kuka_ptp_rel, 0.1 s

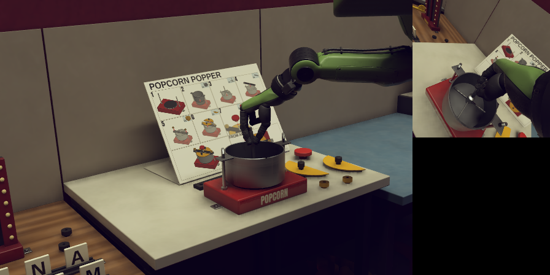R joints -30 24 126 -56 31, 343 -259 149, 10 -2 -100, 98 -20 10, 0, tips 14 41 123, 25 54 125, 5 47 123, -10 43 56. Torso joints 932. Base. Camera 43 966 528, 31 -91 -28, -95 -31 -5

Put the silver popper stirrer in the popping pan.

PTP_REL {A1 -0.04, A2 0.09, A3 -0.53, A4 0.56, A5 0.09}
GRIP(0.4)
